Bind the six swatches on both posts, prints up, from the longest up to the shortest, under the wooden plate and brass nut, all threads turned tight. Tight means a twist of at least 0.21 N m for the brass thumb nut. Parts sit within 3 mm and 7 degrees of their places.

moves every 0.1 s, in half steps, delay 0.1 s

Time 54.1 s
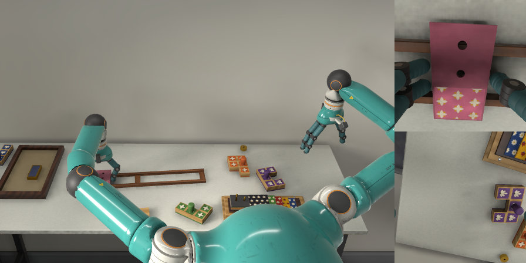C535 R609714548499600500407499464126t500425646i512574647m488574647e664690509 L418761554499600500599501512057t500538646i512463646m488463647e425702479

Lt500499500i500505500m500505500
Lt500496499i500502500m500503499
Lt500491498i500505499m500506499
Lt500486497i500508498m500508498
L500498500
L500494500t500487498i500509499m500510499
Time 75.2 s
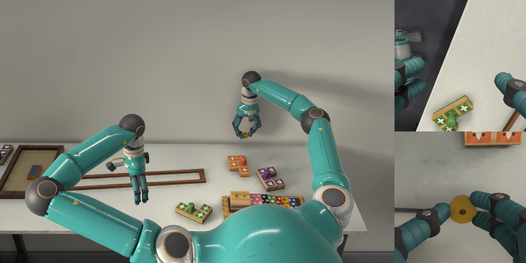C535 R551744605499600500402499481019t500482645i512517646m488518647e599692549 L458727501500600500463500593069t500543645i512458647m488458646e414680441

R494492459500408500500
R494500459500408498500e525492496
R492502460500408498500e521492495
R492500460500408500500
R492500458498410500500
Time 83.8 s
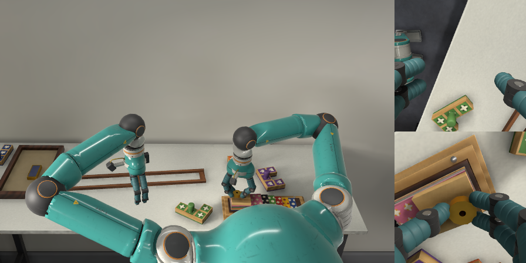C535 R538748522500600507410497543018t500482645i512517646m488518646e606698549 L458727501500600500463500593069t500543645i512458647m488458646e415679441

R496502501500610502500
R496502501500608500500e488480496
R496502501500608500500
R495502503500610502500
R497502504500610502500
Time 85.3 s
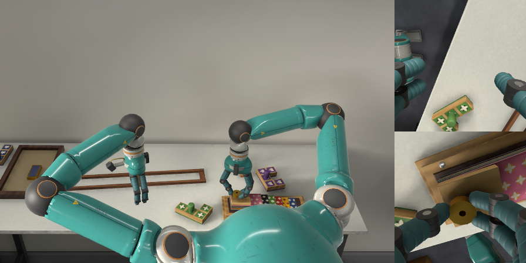C535 R537748523501600494594497465018t500482645i512517646m488518646e608686546 L458727501500600500463500593069t500543645i512458647m488458646e415679441

R506502501500608500500
R504502499500608500500
R504502499500608500500e514480490
R504502499500608500500
R505502497500608500500
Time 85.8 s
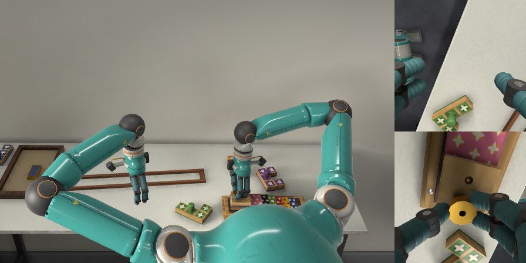C535 R538748523496600496521497402018t500482645i512517646m488518646e613682544 L458727501500600500463500593069t500543645i512458647m488458646e415679441

R503502496500610502500e505482491
R503502496498610502500
R501500496498608500500e495478491
R501500496500600500500
R501502496500564500500
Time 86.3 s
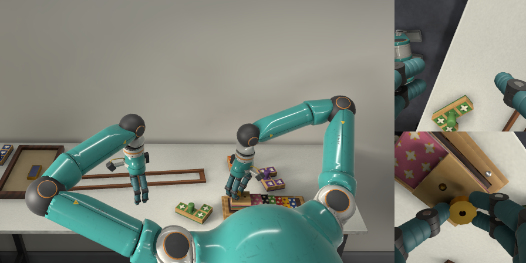C535 R538748523494600501428497430018t500482645i512517646m488518646e613677541 L458727501500600500463500593069t500543645i512458647m488458646e415679441

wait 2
R500500500500500500500
hold
R500502498t500512495i500492497m500491497
Rt500504498i500497499m500497499
R500502500500498500500t500499500i500501500m500501500
R500502500500496500500t500498500i500502500m500502500
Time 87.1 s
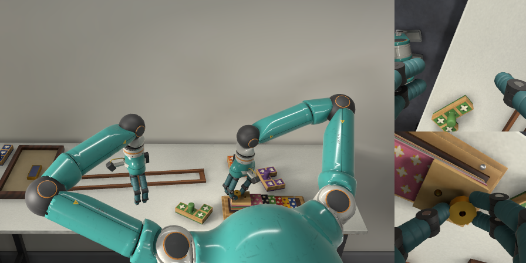C535 R538748523494600503416497445019t500482645i512517646m488518646e612675540 L458727501500600500463500593069t500543645i512458647m488458646e415679441

R500500500500486498500t500497500i500503500m500503500
R498498502501448496500t500496500i500504500m500504500e493504503
R497498504499410492500t500495500i500505500m500505500
R497496504500392490500m500503500
R495496503499388492500i500503500e484514510
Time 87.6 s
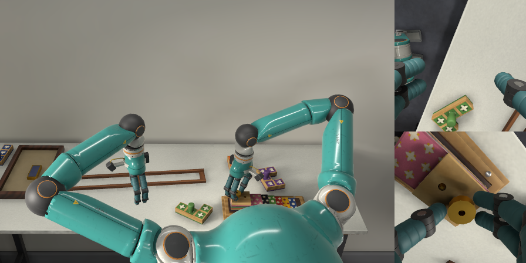C535 R538748523497600501442499419028t500477645i512522646m488523647e611676541 L458727501500600500463500593069t500543645i512458647m488458646e415679441

R496496501501386496500
R498498500500386498500
R498500500500388498500e495514507
R498502500500388498500
R498500498500386500500
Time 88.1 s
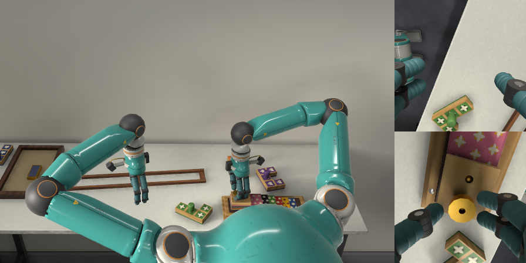C535 R538748523501600500542499409033t500475645i512524646m488524647e609681544 L458727501500600500463500593069t500543645i512458647m488458646e415679441

R500500498500386500500e499516506
R500500500502388500500
R498500498502388500500
R498500498500388500500e497516506
R500500498500388498500
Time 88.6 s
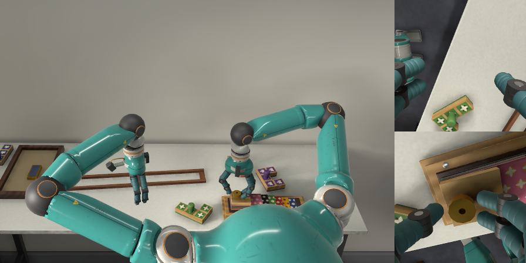C535 R537747523500600500600500491033t500475645i512524646m488524647e608686546 L458727501500600500463500593069t500543645i512458647m488458646e415679441

R502500498500386498500
R502502498500386500500e501516504
R500502498500388500500
R500500498500388500500
R502500500500386498500
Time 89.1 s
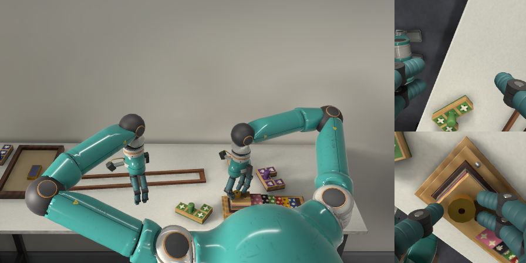C535 R537748522500600501557500582033t500475645i512524646m488524647e608690547 L458727501500600500463500593069t500543645i512458647m488458646e415679441

R502500500500386500500e502512502
R502500500500388500500
R504500501500388500500
R502500500500388500500
R502500502500388498500e497514504
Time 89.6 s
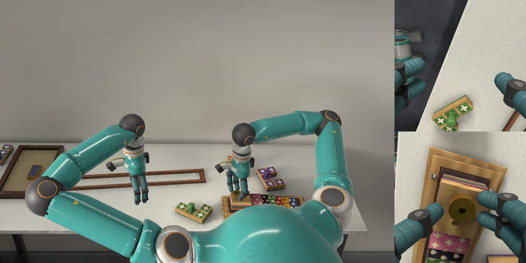C535 R538748522499600500457500590033t500475645i512524646m488524647e608695549 L458727501500600500463500593069t500543645i512458647m488458646e415679441

R500500502500386498500
R500502502500386500500
R502502502500388500500e500514502
R502502502500396500500
R500500500502434500500
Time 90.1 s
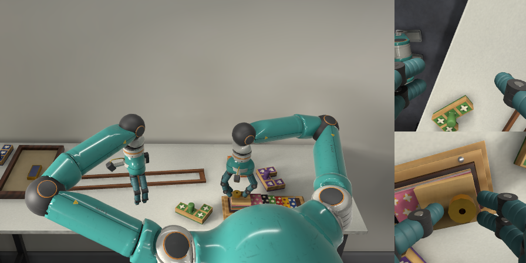C535 R538748523500600499400500507033t500475645i512524646m488524647e608700549 L458727501500600500463500593069t500543645i512458647m488458646e415679441

R498500500500476500500
R500500500500496500500
hold
Rt500504500i500496500m500496500
R500500500500502500500t500505500i500495500m500495500
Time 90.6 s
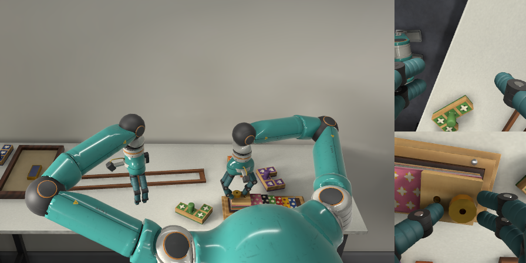C535 R538748523499600500403499477033t500475645i512524646m488524647e607701550 L458727501500600500463500593069t500543645i512458647m488458646e415679441

R500500500500504500500t500505500m500495500
R500500500500506500500t500505500i500495500m500495500
R500500500500508500500t500505500i500495500m500495500
R500500500500512500500t500505500i500500501m500499500
R500500500500520500500t500511496i500492497m500492497
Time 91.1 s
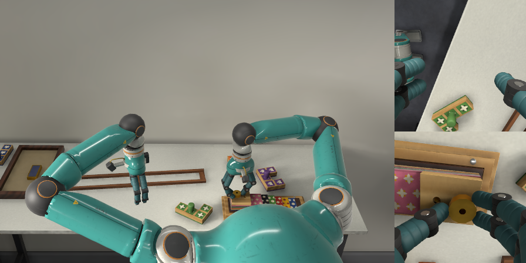C535 R538748523499600500402499482021t500481646i512519647m488519647e607701550 L458727501500600500463500593069t500543645i512458647m488458646e415679441

R500500500500556500500t500522489i500483493m500483493
R500502500500592500500t500530483i500476489m500475489e505482497
R500500498500608500500t500528484
R498500498500612500500t500528484i500476489m500475489
R498498500500612502500
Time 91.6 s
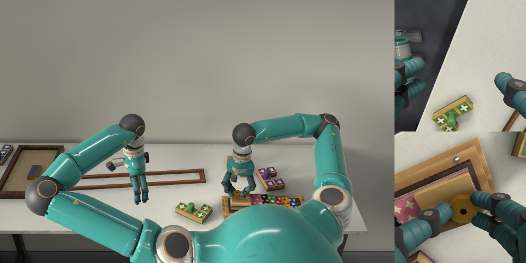C535 R538748523500600500409500541017t500484645i512518646m488518646e608698549 L458727501500600500463500593069t500543645i512458647m488458646e415679441

R498498500500612502500e501478494
R498500500500612500500
R498500500500614500500
R498500502498614502500e503480494
R500498502500612502500
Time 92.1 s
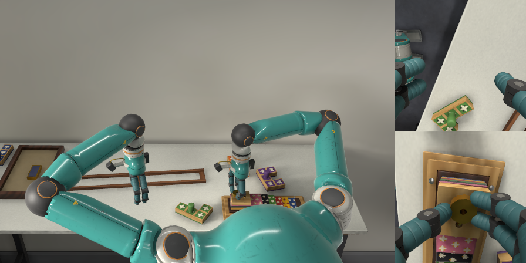C535 R538748522500600501490499599017t500484645i512518646m488518646e608694548 L458727501500600500463500593069t500543645i512458647m488458646e415680441

R500498502500612500500
R498500502500612500500
R500500502500612500500e503478494
R500500502500612502500
R500498502500614502500
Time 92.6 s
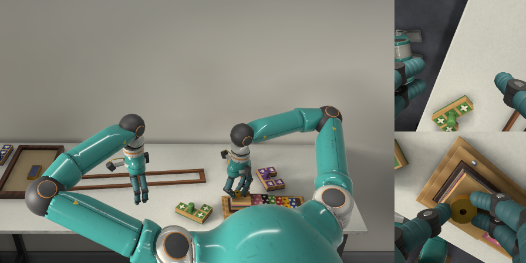C535 R537748523500600501581499559017t500484645i512517646m488517646e608689547 L458727501500600500463500593069t500543645i512458647m488458646e415679441

R500498502500614500500
R502498502500612500500e503478492
R502500502500612502500
R502498502500612502500
R502498502500612500500e503484494
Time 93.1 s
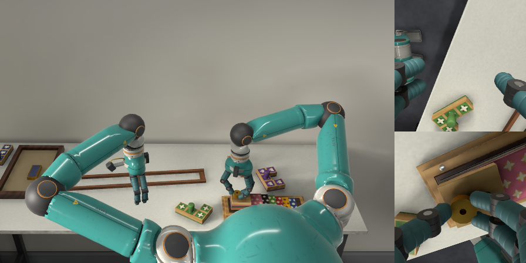C535 R537748523500600500591500459017t500484645i512517646m488517646e608684545 L457727501500600500463500593069t500543645i512458647m488458646e415679441

R502498500500612500500
R502500500500612502500e505480491
R502498500500612502500
R502498500500614500500
R502498500500614500500e502478490
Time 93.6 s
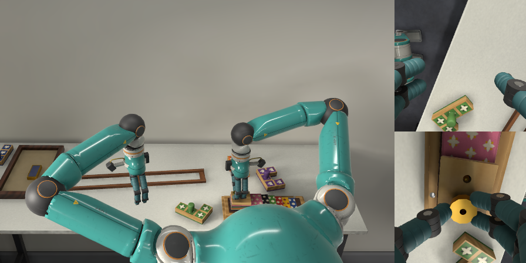C535 R538748523500600500510500401017t500484645i512517646m488517646e609680543 L458727501500600500463500593069t500543645i512458647m488458646e415679441

R502498498500612500500
R500498498500612502500
R500500498500604502500e502480490
R500498500500566500500
R500498500
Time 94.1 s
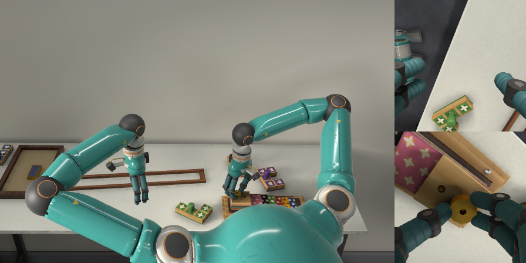C535 R538748523499600499420499440017t500484645i512517646m488517646e610675541 L458727501500600500463500593069t500543645i512458647m488458646e415679441

R500498500500504500500
hold
Rt500522490i500482493m500481493
Rt500508497i500494498m500493498
R500498500500498500500t500499500i500501500m500501500
R500498500500496500500t500498500i500502500m500502500
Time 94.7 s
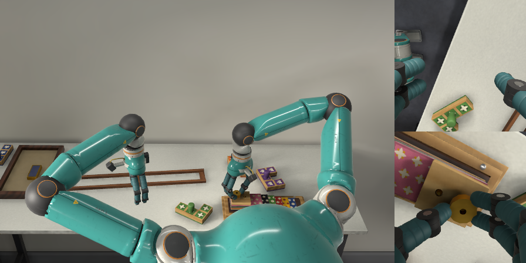C535 R538748523500600500414499449018t500483645i512518646m488518647e610674541 L458727501500600500463500593069t500543645i512458647m488458646e415679441

R500500500500486500500t500497500i500503500m500503500
R500500500500450498500t500497500i500504500m500504500
R500500502500410498500t500494500i500505500m500505500
R498500502500392500500i500503500
R498500502500390500500m500502500e499514506
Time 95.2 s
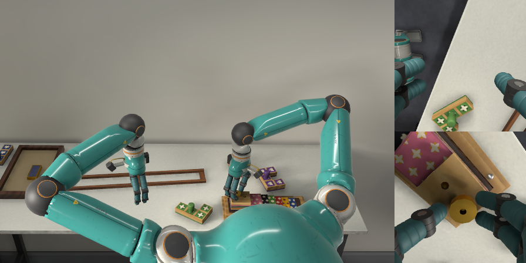C535 R538748523500600499447500415030t500477645i512524646m488523647e609676542 L458727501500600500463500593069t500543645i512458647m488458646e415679441

R500500500502388500500
R498498498502388500500
R498500500500388498500
R498500500500388498500e495514507
R498500498500388500500
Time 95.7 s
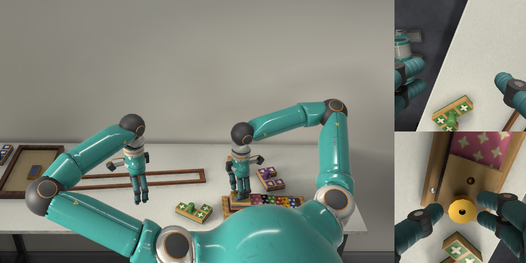C535 R538748523501600500546499411033t500474645i512524646m488525647e609682544 L458727501500600500463500593069t500543645i512458647m488458646e415679441

R498500498500388500500
R498502498500388498500e499516508
R500500500502388500500
R500500498500388500500
R500500498500390500500e497512504
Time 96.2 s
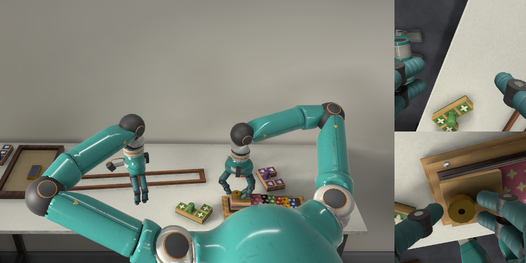C535 R537748523500600500600500496033t500474645i512524646m488525647e608686546 L458727501500600500463500593069t500543645i512458647m488458646e415679441

R500500498500390500500
R500500498502388500500
R502500498500388498500
R502500498500388498500e501512504
R502500500500388500500
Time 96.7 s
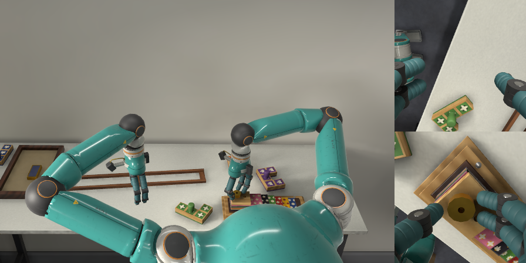C535 R538748522500600500555500584033t500474645i512524646m488525647e608691547 L458727501500600500463500593069t500543645i512458647m488458646e415679441

R502500500500388500500
R502502500500388500500
R502500500500388500500e500512502
R502500500500388500500
R502500500500388500500
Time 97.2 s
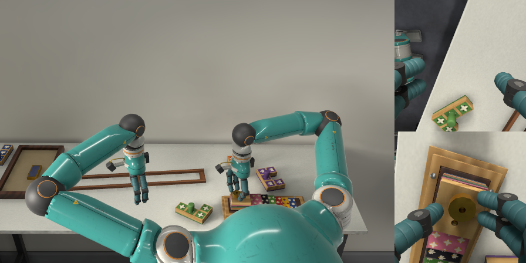C535 R538748522499600500455500589033t500474645i512524646m488525647e608695548 L458727501500600500463500593069t500543645i512458647m488458646e415679441

R502500502500388498500
R500500502502390498500e495512503
R500502502502390500500
R500502500500396500500
R500502500500434500500
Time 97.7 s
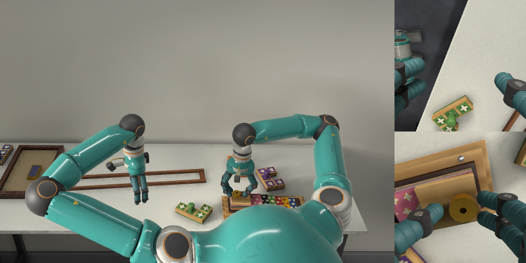C535 R538748523499600500400499507033t500474645i512524646m488525647e608700549 L458727501500600500463500593069t500543645i512458647m488458646e415680441

R500500502500476500500
hold
R500500500
Rt500504500i500496500m500496500
R500500500500502500500i500495500m500495500
R498500500500504500500t500505500m500495500
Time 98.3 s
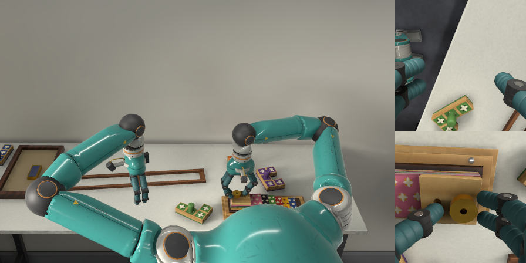C535 R538748523499600500401499488032t500475645i512524646m488524647e607702550 L458727501500600500463500593069t500543645i512458647m488458646e415680441

R498500500500506500500t500504500i500495500m500495500
R500500500500508500500t500504500i500495500m500495500
R500500500500510500500t500504500i500498500m500495500
R500500500500520500500t500505498i500496498m500495498
R500500498500556500500t500516493i500487495m500487495e504488499
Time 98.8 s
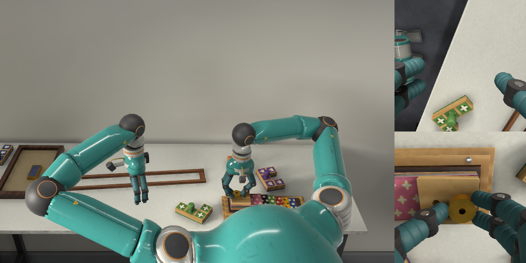C535 R538748523499600500400499494021t500481646i512519647m488518647e607701550 L458727501500600500463500593069t500543645i512458647m488458646e415680441

R500500498500590500500t500527486i500479491m500479490
R500500498500606500500t500529484i500477490m500476489e505480497
R498498498500610500500i500477490m500476489
R498498498500610502500t500528485
R498498500500610502500e501478494
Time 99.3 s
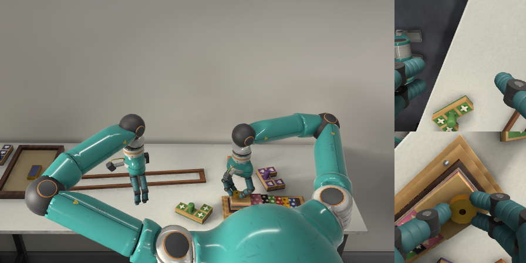C535 R538748522500600500425500566017t500483644i512517646m488517646e607698549 L458727501500600500463500593069t500543645i512458647m488458646e415679441

R498498500500612500500
R498498500500612500500
R498498500500610502500e503484496
R498498502500610502500
R498498502498610500500e499478494
